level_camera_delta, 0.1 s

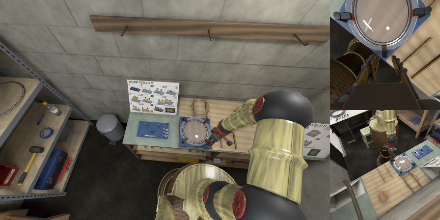R 338 952 291, 1 100 1, 77 -1 64, 45. Base. Camera 1811, 0 87 50, 100 0 0

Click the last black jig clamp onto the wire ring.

R500452499500500500515 B500500500
